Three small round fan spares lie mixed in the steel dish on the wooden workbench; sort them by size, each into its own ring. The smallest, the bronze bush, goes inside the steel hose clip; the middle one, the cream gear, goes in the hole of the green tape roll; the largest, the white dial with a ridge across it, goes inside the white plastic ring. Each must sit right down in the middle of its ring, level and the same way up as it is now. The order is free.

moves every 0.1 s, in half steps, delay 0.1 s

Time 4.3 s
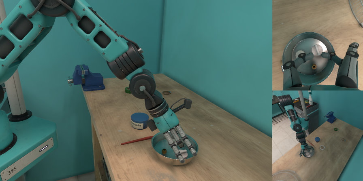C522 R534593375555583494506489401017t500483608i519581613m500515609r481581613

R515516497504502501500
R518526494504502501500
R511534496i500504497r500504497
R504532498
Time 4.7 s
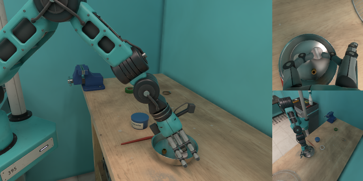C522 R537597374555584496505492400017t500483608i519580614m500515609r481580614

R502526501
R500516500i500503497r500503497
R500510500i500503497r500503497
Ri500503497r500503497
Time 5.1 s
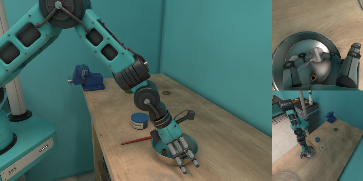C522 R537602374555584496505492400017t500483608i519583612m500515609r481583612

Ri500502498r500502498
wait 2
Rt500502500i500504496m500498500r500504496
Rt500505500m500495500
hold
Rt500504500m500495500
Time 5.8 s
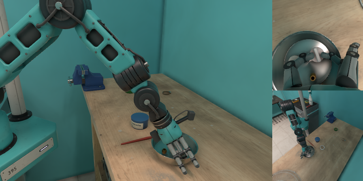C522 R537602374555584496505492400011t500486608i519582612m500512609r481582612

Rt500504500m500495500
Rm500495500
Rt500499499m500499499
Rt500501498i500502498m500496497r500502498
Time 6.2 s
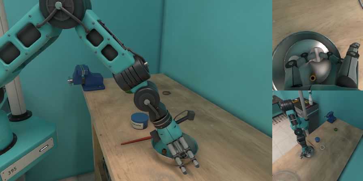C522 R537601374555584496505492400006t500488608i519582612m500509610r481582612

Ri500499500r500499500
Rt500503499i500499501m500495498r500498501
Rt500503499i500499501m500496499r500499501
hold
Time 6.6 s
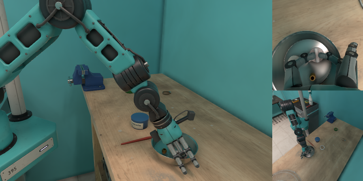C522 R537602374555584496505492400005t500488608i519579614m500508609r481579615

Rr500500499
R500496500501500498500
R500478500501500496500
R500458500501500493500r500496502
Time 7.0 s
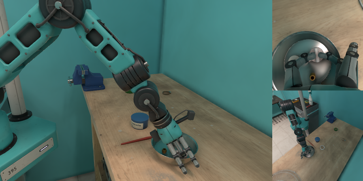C522 R537600374556583496505492400004t500488608i519580614m500507609r481578614

R499440510502500488500t500503499r500497502
R498436527504498483500
R494456560509496479500
R491482586513492482500
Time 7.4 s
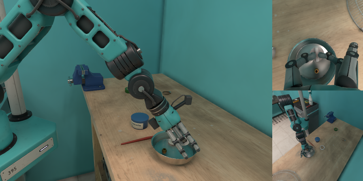C522 R537588381565576500505495400004t500489608i519580614m500507609r481575616

R489496600510488488500
R489500600505488494500
R489506603502486501500
R490512599499484507500
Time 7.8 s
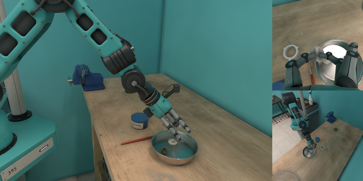C522 R535588402568573509514499401004t500489608i519580614m500507609r481575616

R491518589493484512500
R491524576490486515500
R494524560490490515500
R495520543491492514500
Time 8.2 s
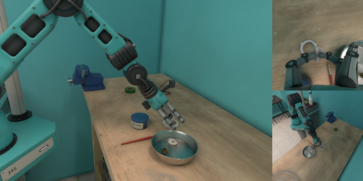C522 R533593419560579511524495403004t500489608i519580614m500507609r481575616

R497514529491494511500
R497508519494496508500
R498506512
R501502506499500502500
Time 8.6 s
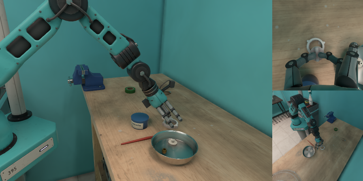C522 R533595424555583509528492404004t500489608i519580614m500507609r481575616

R500502500499500502500
hold
hold
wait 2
R515508504
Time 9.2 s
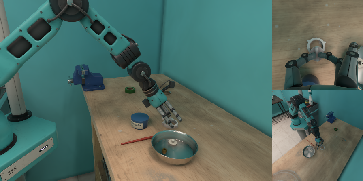C522 R533595424554584509528492404004t500489608i519580614m500507609r481575616

R528518507
R528528507
R519534505
R509532502
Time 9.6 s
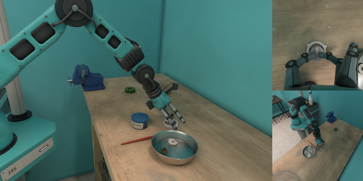C522 R537599425554584509528492404004t500489608i519580614m500507609r481575616

R503524500
R500516500
R500508500
R500502500
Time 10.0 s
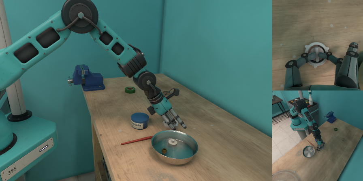C522 R538604425554584509528492404004t500489608i519580614m500508610r481575616

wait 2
Rt500501499m500498499
Rt500501500m500499500
Rt500499500m500501500
hold
Rt500498500m500502500
Rt500498500m500502500
Rt500496500i500502499m500505500r500503498
Rt500498500i500504497r500507496
Rr500508494
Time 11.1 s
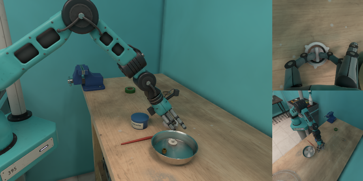C522 R538604425554584509528492404010t500486608i519580614m500511610r481576616

Rr500507495
Ri500503497r500504497
Ri500503497
Ri500503497r500503497
Ri500502498
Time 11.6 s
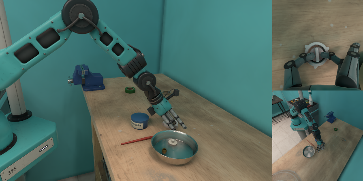C522 R538604425554584509528492404013t500485608i519582612m500513610r481584611

Rr500503497
R500490500501500498500i500502498
R500470500501500496500i500505496
R500444497502500491500
R498424493505500488500
R489430470506500484500
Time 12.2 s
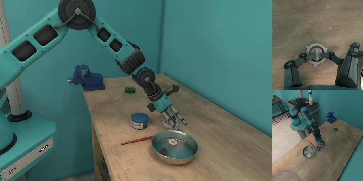C522 R538596425558581510527492404013t500485608i519584610m500513610r481584611

R476456435507502480500
R469482409505504481500
R466496401502506488500
R466502401500508497500
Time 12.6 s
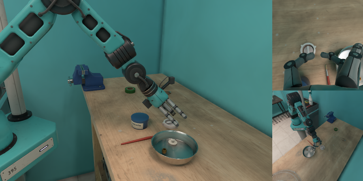C522 R533588410568572512524492403013t500485608i519586609m500513610r481584611

R466502401497508503500
R467506405498508509500
R470510415497508513500
R475514427497506516500
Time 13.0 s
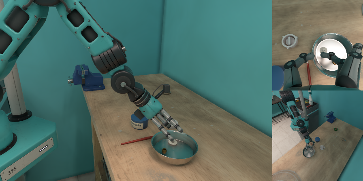C522 R525589390566575507519492402013t500485608i519586609m500513610r481584611

R479514441496504517500
R483512455497504516500
R489508470498502512500
R494506482499500507500
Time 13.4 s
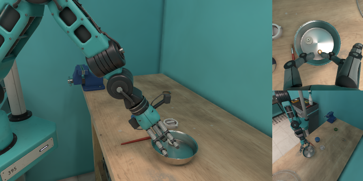C522 R521591378558582503517492402013t500485608i519586609m500513610r481584611

R498504490499500504500
hold
R501500498
hold
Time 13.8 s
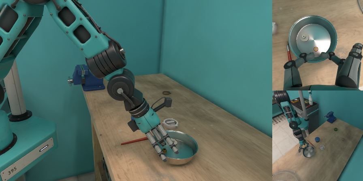C522 R520592376555583503517492402013t500485608i519586609m500513610r481584611

R500500500
hold
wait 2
R510512503t500497500m500503500
R519524508
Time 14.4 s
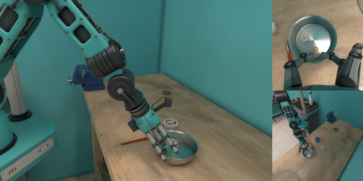C522 R521592376555583503517492402013t500485608i519586609m500513610r481584611

R519534508
R512536505
R504532501
R502524501
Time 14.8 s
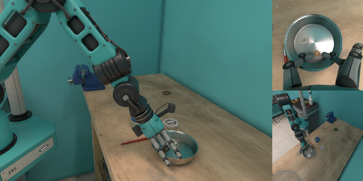C522 R524599378555583503517492402019t500483608i519586609m500516610r481584610

R500514500
R500508500
hold
hold
